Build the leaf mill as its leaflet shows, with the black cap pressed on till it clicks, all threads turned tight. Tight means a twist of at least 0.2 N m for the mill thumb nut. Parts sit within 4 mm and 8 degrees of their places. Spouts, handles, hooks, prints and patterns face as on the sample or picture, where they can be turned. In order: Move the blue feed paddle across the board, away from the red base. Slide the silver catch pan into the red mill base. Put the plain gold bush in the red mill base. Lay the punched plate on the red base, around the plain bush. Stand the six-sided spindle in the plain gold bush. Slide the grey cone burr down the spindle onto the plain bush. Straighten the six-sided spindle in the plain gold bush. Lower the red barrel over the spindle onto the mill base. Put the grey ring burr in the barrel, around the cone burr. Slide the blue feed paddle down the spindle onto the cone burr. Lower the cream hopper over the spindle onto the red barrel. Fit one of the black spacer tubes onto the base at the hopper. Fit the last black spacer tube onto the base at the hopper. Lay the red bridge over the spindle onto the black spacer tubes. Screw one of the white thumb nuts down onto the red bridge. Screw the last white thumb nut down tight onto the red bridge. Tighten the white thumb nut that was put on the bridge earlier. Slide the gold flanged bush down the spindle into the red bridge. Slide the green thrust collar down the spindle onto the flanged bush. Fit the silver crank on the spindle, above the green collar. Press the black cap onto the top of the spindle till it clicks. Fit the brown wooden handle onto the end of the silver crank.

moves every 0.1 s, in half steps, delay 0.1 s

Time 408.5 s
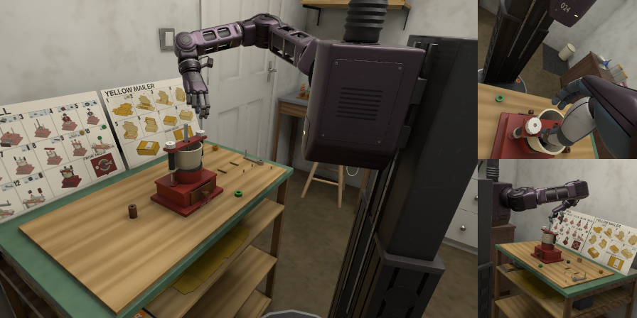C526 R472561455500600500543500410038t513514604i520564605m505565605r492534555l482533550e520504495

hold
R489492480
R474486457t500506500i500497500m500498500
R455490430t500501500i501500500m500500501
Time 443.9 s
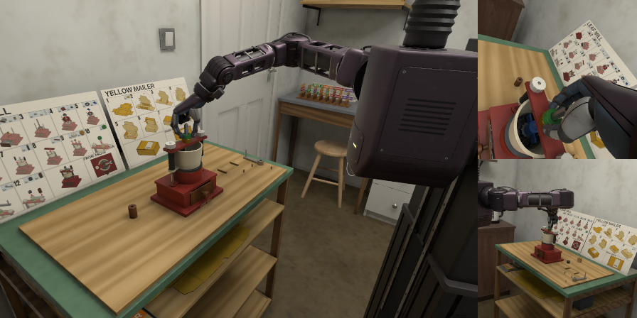C526 R463573442500600496401500490021t512520605i520554606m505554605r492536547l482535543e541516483

Rt500491500i500512499m500511500r500500501l500500501
Rt500494500r500499504l501498503
Rt500497500i500507500r500499503l500499503
Rr500498505l501498505
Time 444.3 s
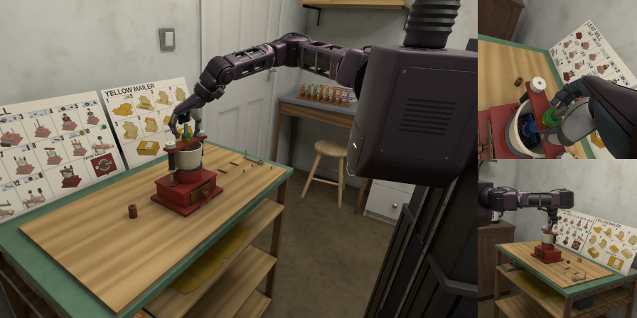C526 R463573442500600496401500490039t512513605i520564605m505564605r492535550l482534544e541516483

Rt501501500m501500500r500500503
Rr500500503l500500502
R500492497r500500502l500500502
R500480497
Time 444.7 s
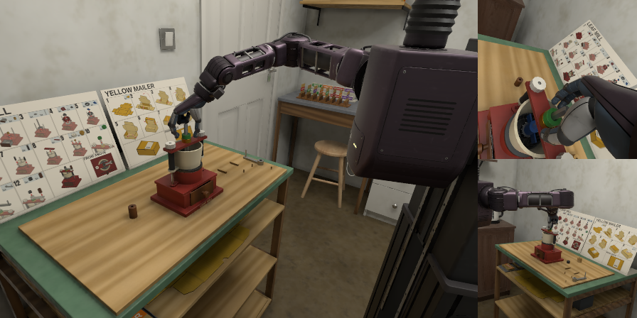C526 R463573442500600496401500490039t513514605i520565606m506565605r492535554l482533548e541516483

R500466497
R503456497r500499501
R503454497
R503460497
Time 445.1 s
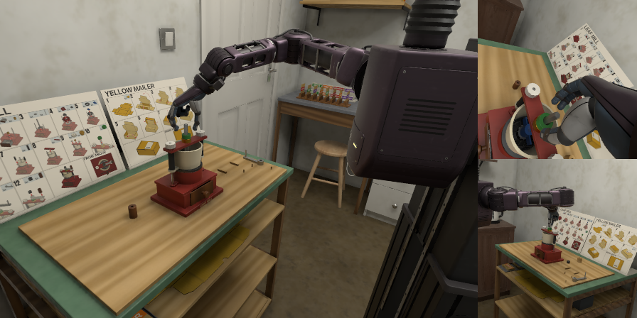C526 R463566442500600496401500490038t513514605i520565606m506565605r492534555l482533550e542514483

R501474498
R501488498
hold
hold
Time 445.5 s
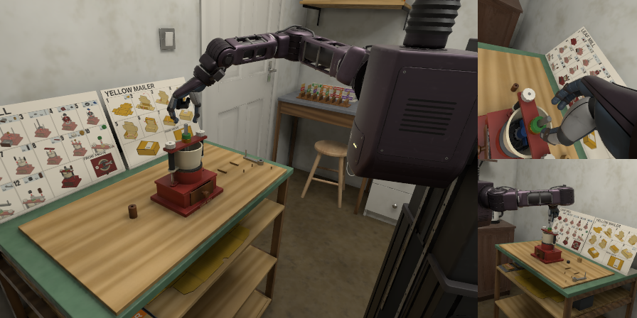C526 R463562442500600496401500490038t513514605i520565606m506565605r492533555l482533550e542512483

R510484506502494501500t500491500i500509500m500509500
R524472521502490501500
R547478543502484501500
R566496562500480500500
R576516574500476500500
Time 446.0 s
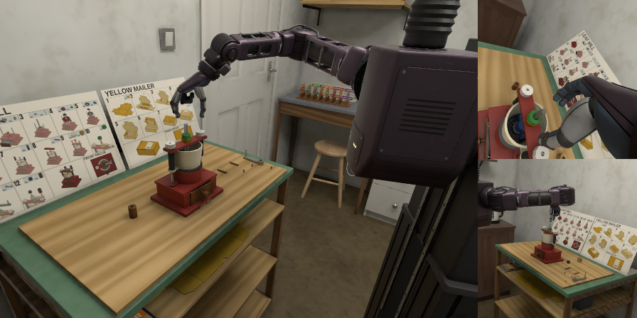C526 R467559446500600497401499484054t513506605i520573606m506573605r492533555l482533550e548512486

R576528574500476500500
R575536572503476500500
R573540571503476500500
R573544571503474500500
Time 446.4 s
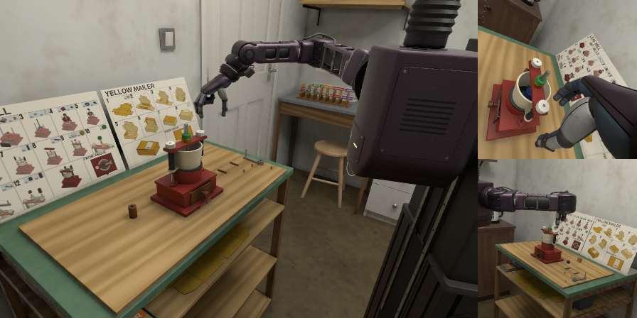C526 R482563462500600497405499468056t513505605i520574606m506573605r492533555l482533550e567518491

R573548571501474498500
R571550571501474498500
R569552570503476500500
R569554567503476500500
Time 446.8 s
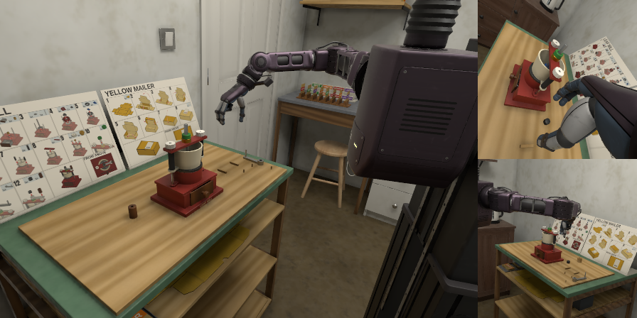C526 R497573476501600498412499452056t513505605i520574606m506573605r492533555l482533550e581523492

R569558567503476500500
R567560566502474501500
R564564563502474501500
R563568562503476500500
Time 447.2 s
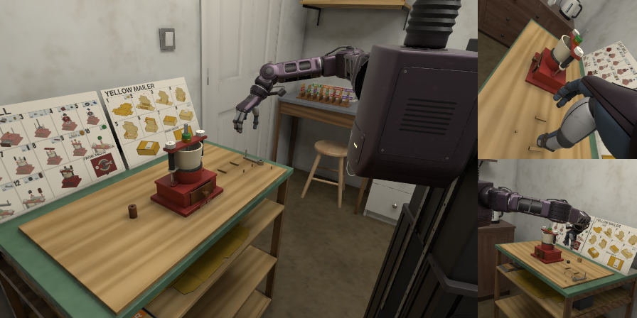C526 R510584490500600498421499438056t513505605i520574606m506573605r492533555l482533550e589525492

R560572559503476500500
R549576550503476500500
R538576538502478501500
R523562522502486501500
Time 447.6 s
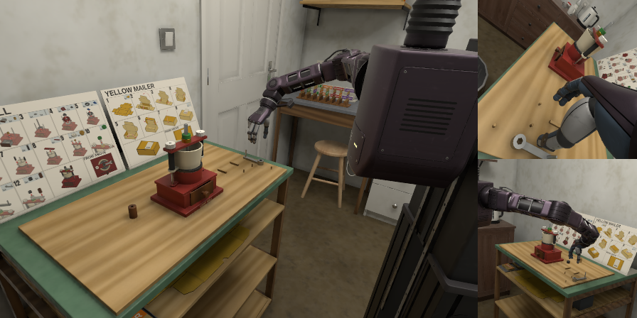C526 R522599502500600499433499426056t513505605i520574606m506573605r492533555l482533550e587526492

R509546508503492500500
R501524498
R500508497
hold
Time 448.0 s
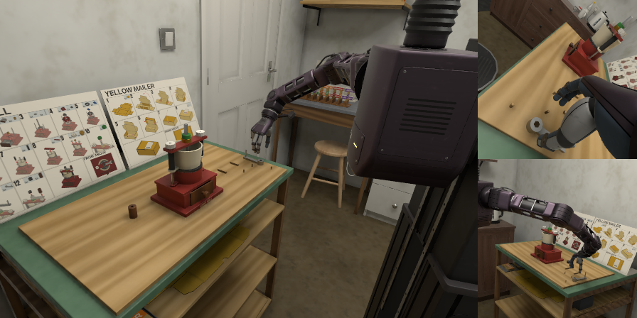C526 R525609505500600500438500422056t513505605i520574606m506573605r492533555l482533550e581529492

hold
hold
hold
R497496497
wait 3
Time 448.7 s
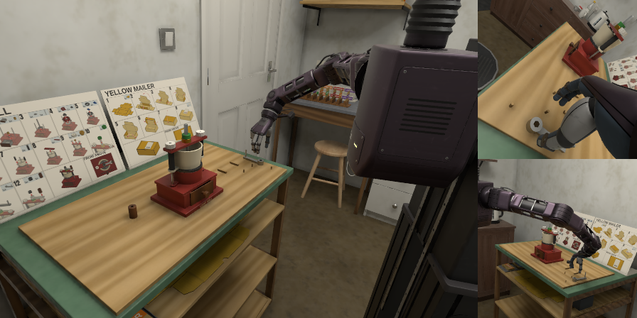C526 R525609505500600500438500422056t513505605i520574606m506573605r492533555l482533550e581529492

R500518497t500505500i500496500m500495500
R500538497500498500500
R498552499i500496500m500495500
R498552499t500504500i500495500m500495500
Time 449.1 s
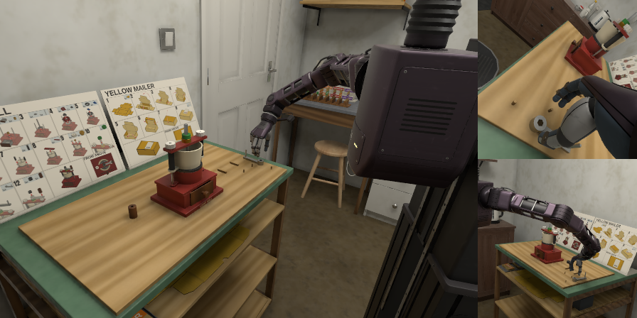C526 R525613505500600500439500421048t513509605i520571606m506569605r492533555l482533550e579530492

R500544497t500504500m500495500
R501534496t500504500i500495500m500495500
R500520497t500504500i500495500m500495500
Rt500504500i500494500m500495500
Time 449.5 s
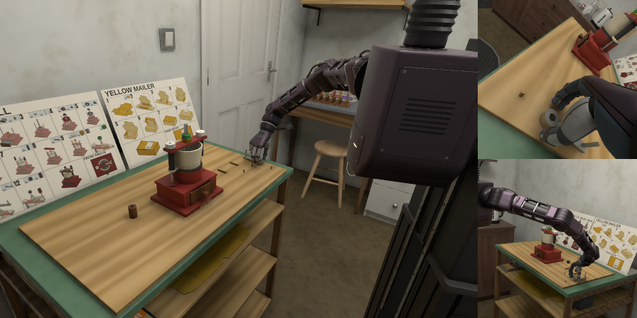C526 R525622505500600500439500421039t513513605i520565606m506563605r492533555l482533550e574535491

Rt500504500i500494500m500495500
Rt500504500i500494500m500495500
Rt500505500i500494500m500495500
Rt500505500i500494500m500494500
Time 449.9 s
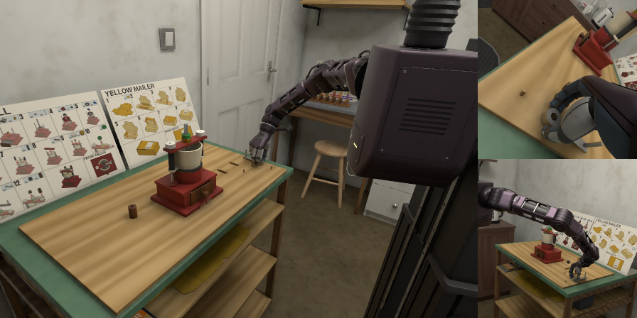C526 R525623505500600500439500421027t513518605i520558606m506557605r492533555l482533550e573536491

Rt500505500i500494500m500494500
Rt499505500i500494500m500494500
Rt500505499i499497499m500498499
Rt501514496i499494498m499495497r500501498l500500499
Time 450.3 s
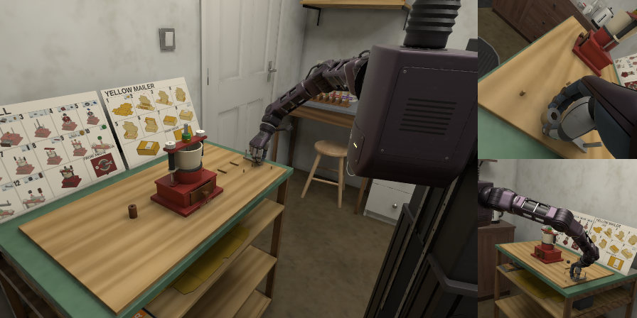C526 R525622505500600500439500421019t513520605i520552606m506552606r492533555l482533550e573536491

Rt502523492i498491496m499491495r500500497l500500498
Rt503525491i498488496m499489495l501500498
Ri498486495m500489495r500500498l501500498
Ri498485495r500500498l501500498
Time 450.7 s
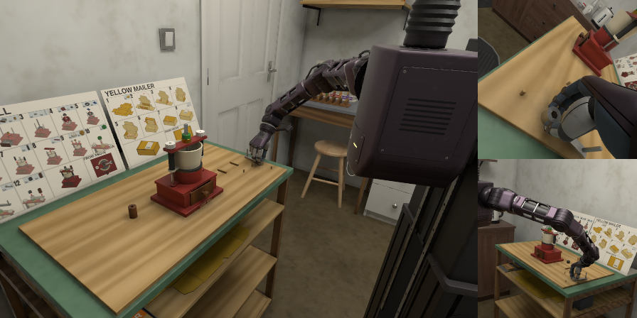C526 R525623505500600500439500421015t513524604i520553606m505551605r492533553l482533548e573536491

Rt502519494i498487496m500491497r500500498
R500486497t501516495i497489496m499493497r500500498l500500498
R500462497500504500500r500500498l500500498
R491438489500512500500r500500498
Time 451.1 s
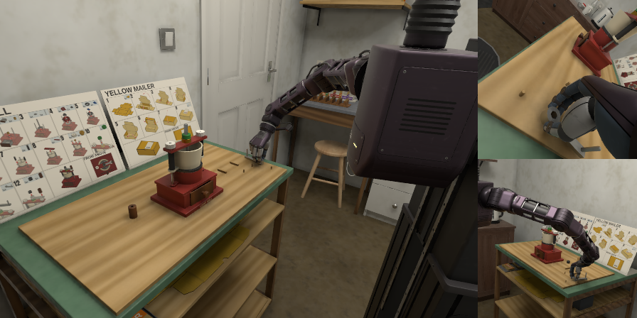C526 R525621505500600500438500421016t513523604i520552606m505551605r492533550l483533546e574535491

R478422476500526500500r500501498l500501498
R463416460500536500500t502518494m500493497
R454418450500540500500t502520493i498488495m500492496
R445424445499542502500t502522492i498486495m500491496r499501499l500501499
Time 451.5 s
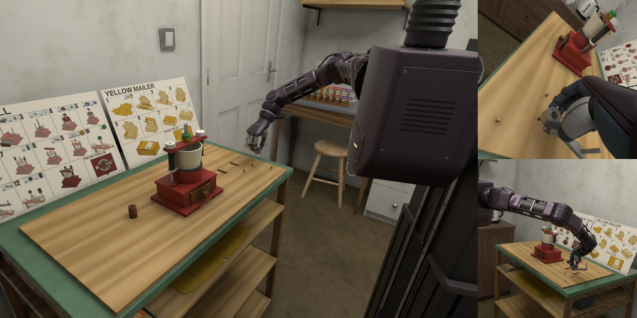C526 R519606500500600500425500434016t513523604i520553606m505550605r492534548l482534543e584528492

R443430443499544502500t502523492m500490496
R442432442497544500500
R439434439498542499500m499490495r500501499
R437436438500542500500
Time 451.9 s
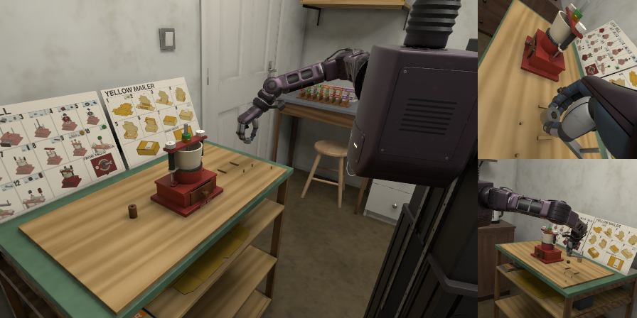C526 R508592489500600500409500458015t513523604i520552605m506550605r491535547l482535543e590525491

R439438437500542500500
R439440437499544502500
R436442437499544502500
R434442435499542502500
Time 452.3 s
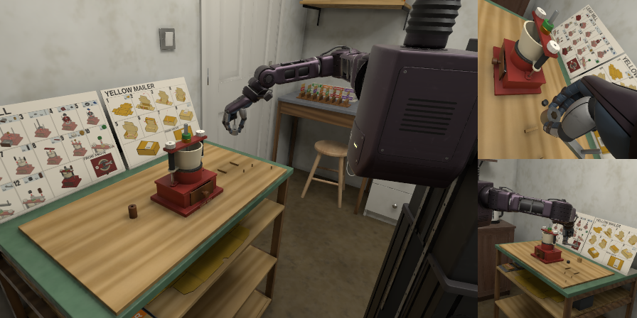C526 R496580477500600500401500486015t513523604i520552605m504550605r492536547l482535543e585525492

R434442435500542500500
R434444435498544499500
R434446435498544499500i498485495m500492497
R433446434500544500500
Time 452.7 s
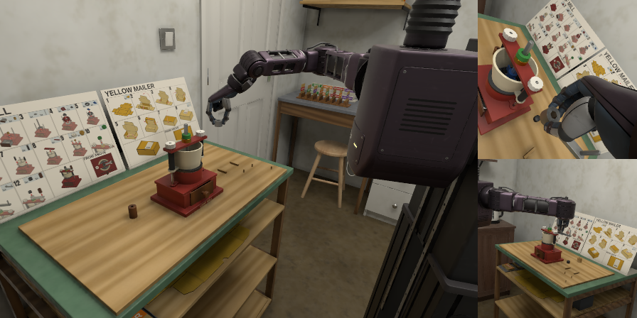C526 R483569465500600500401500515014t512524604i520552606m504549604r492536547l482535543e569523492

R434448433500542500500e388468467
R434450433500542500500e389450457
R437456435500540500500e401430449
R448466444502534501500e417434447
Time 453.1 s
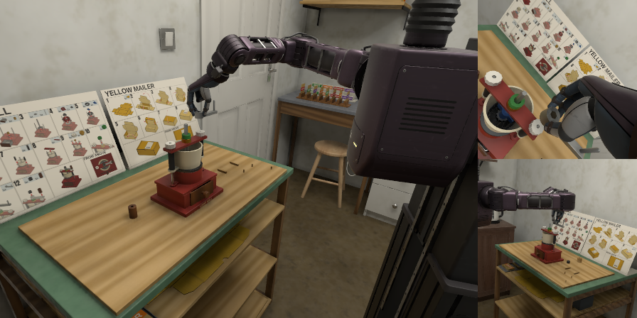C526 R469559452500600500409500543014t512524604i521552606m504549605r492536547l482535543e547517486

R461478459502524501500e443448456
R477490475499514502500e467470471
Re488484487
R501498496500502500500
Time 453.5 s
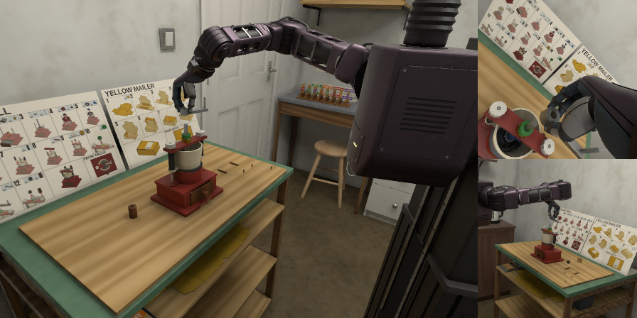C526 R462555445500600500417500556014t512524604i521552606m504549605r492536547l482535543e534507477

hold
Rt504523491i496485494
hold
hold
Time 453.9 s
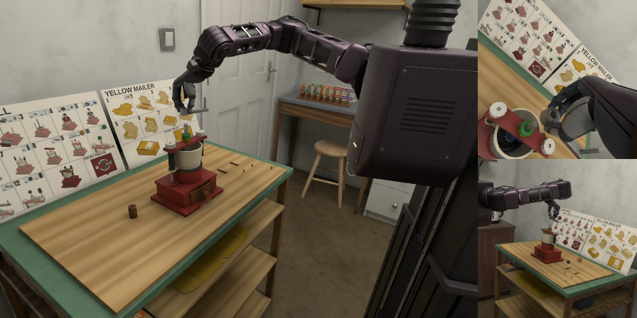C526 R462555445500600500417500556014t512524604i520552606m504549605r492536547l482535543e533506476

hold
R504500498
hold
hold
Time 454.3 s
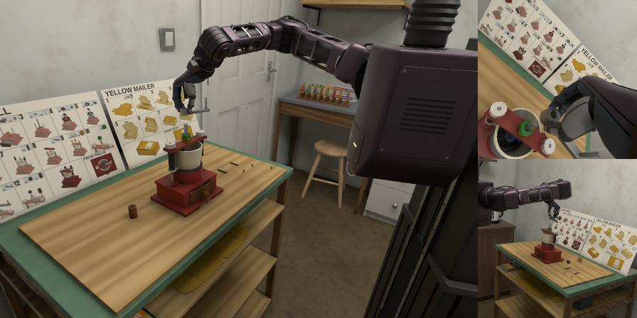C526 R462555445500600500417500556014t513524604i519553606m504549605r492536547l482535543e533506476

hold
Rm501493497r500499503
Ri499488496
Rr500498503
Rt502522492m499492496r500498502
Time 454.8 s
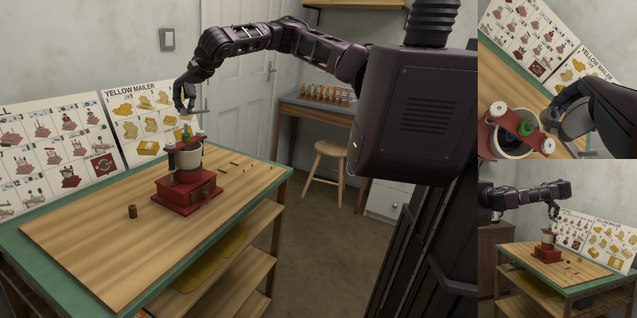C526 R462555445500600500417500556014t514524604i520553606m506549605r492535549l482535543e534506476

Rr500498502
Rr500498502
Rr500498502
hold
hold
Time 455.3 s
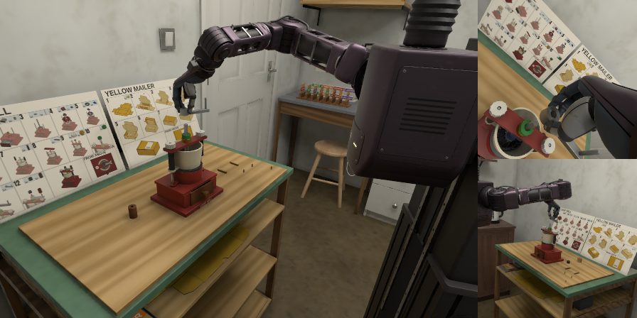C526 R462555445500600500417500556014t513525604i521553606m504549605r492531552l482535543e534506476

R502504494504494501500
R502510491506488502500e503494500
R503516490510482503500e504490501
R505516491510482503500e504484498
R505516491507486504500e503486497
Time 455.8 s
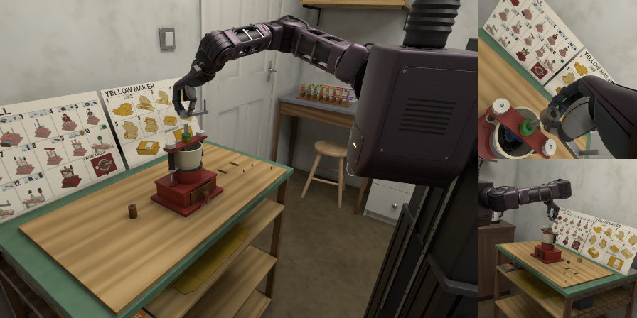C526 R462557444498600504413497550014t513525604i521553606m504549605r492531553l482535543e534505476

R502516494504492501500e501494498
R501516496e497500497
R501514496
R503514497
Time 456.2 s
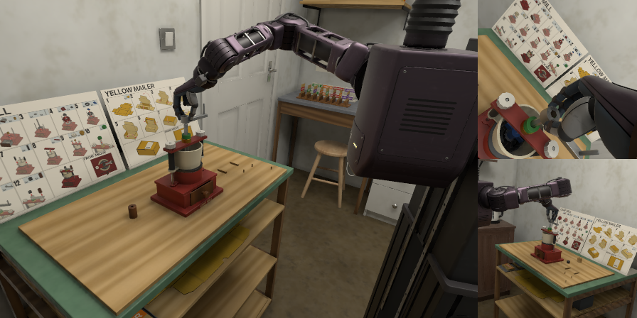C526 R463561443497600507410494544014t513525604i521553606m504549605r492531553l482535543e534503476

R503512497
hold
hold
hold
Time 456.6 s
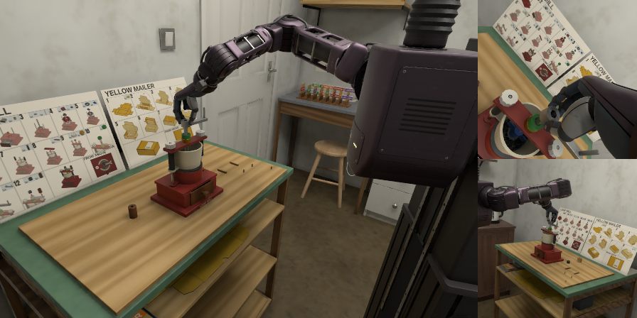C526 R463563443497600507410494544014t513525604i521553606m504549605r492531553l482535543e533504476

R501508498500496500500
R501518498502490501500
R501524498502488501500
R501522498500490503500
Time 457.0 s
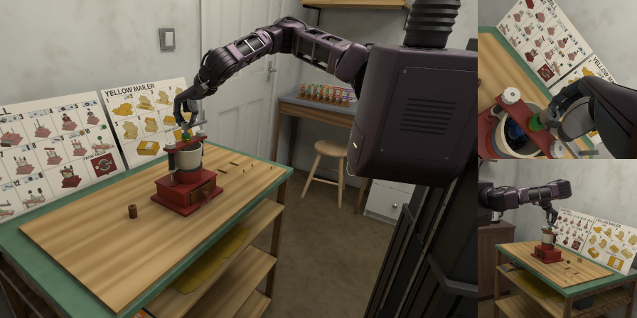C526 R463566443496600507409494540014t513525604i521553606m504549605r492531553l482535543e534506476

R501516498
R501512498500498500500
hold
hold
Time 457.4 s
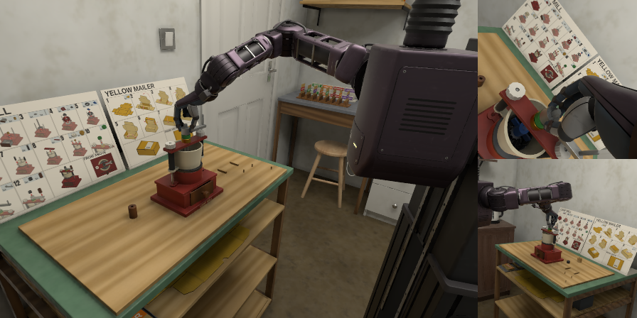C526 R463569444496600507407493537014t513525604i521553606m504549605r492531553l482535543e534508477

hold
Rt501511497i499494498m500496498r500499501
Rt500499500i500499500m500499500r500500501
Rt500498500i500502500m500502500r500501500
Rt500496500i500504500m500504500r500501499
Rt500491500i500511499m500513500r500501500l500499501
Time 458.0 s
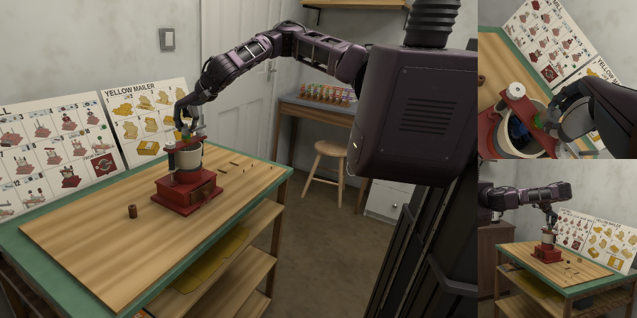C526 R463569444496600507407493537018t513522604i521555606m504551605r492531553l482535543e534508477

Rt500490500i499510499m500514500r500501501l500498504
Rt500495500i499506499m501509500r500502502
hold
hold
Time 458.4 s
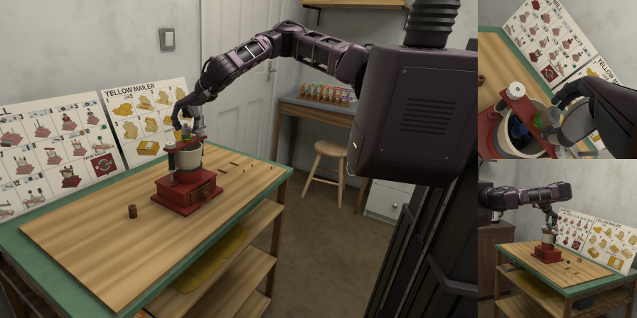C526 R463569444496600507407493537038t513514604i520564605m505564605r492533554l482533546e534508477

Ri500499500l500500501
R501492496t499501500r499501501l500500501
R501480496l500500501
R501466498l500500501
R501456498l500500501
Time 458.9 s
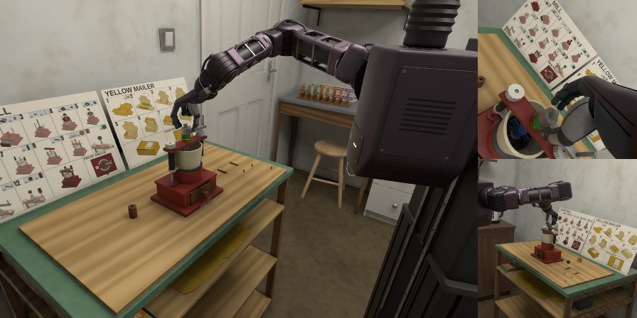C526 R463567443496600507407493537036t512515604i520563605m505564605r491534555l482533548e534507477

R501454498l500500501
R503460497l501500501
R503472497l501500501e506484500
Rl500500501e503490500
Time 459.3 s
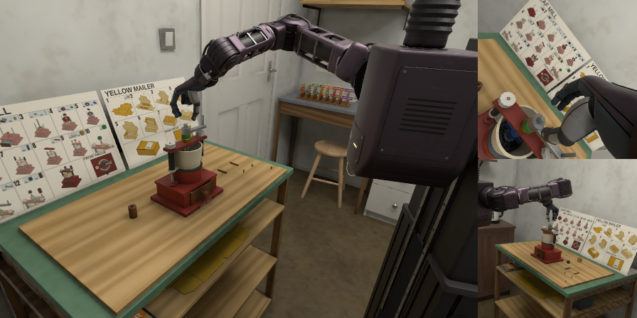C526 R463559444496600507407493537036t512515604i520563605m505564605r491534556l482533549e536504477

Rl500500501
hold
hold
R500478506500494500500t500494500i500506500m500506500
R501460517498488499500t500492500i500508500m500508500
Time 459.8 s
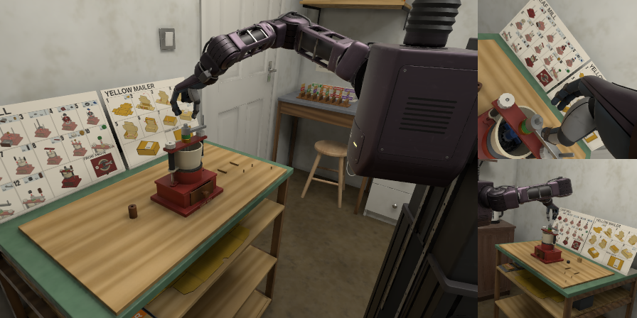C526 R463558444496600507407493536036t512515604i520563605m505564605r491534556l482533550e536503477

R502462549497480497500
R503482579497476497500
R502508599496472499500e561526537
R500532601496472499500e550532530
